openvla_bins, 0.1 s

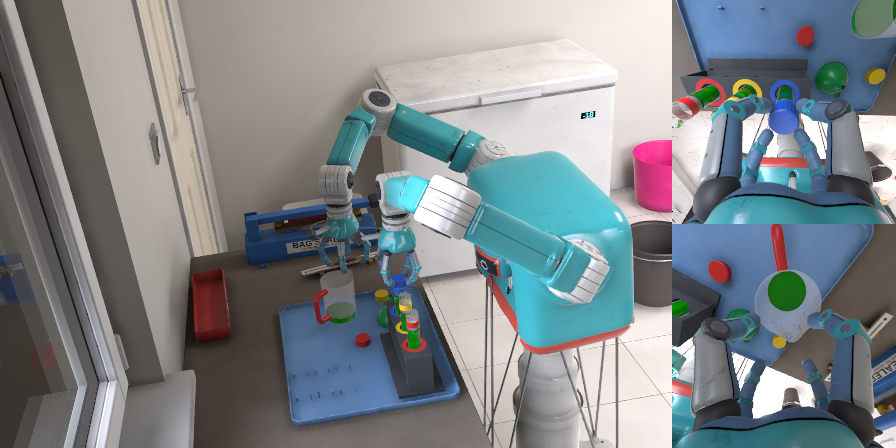R 23 87 1925, 11 88 46, 10 -47 88, 70, tips 0 -42 123, 41 0 123, 0 41 123, -41 0 123. L 138 116 1762, 7 90 43, -79 -21 57, 41, tips 0 27 123, 27 0 123, 0 -27 123, -26 0 123. Base. Camera 1134, -11 -88 -47

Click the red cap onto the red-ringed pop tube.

128 128 128 128 128 128 142 128 128 128 128 128 128 128 128 128 128 128 128 127 124 126 128 128 128 93 128 128 128 128 128 128 128 128 128 128 128 128 128 128 128
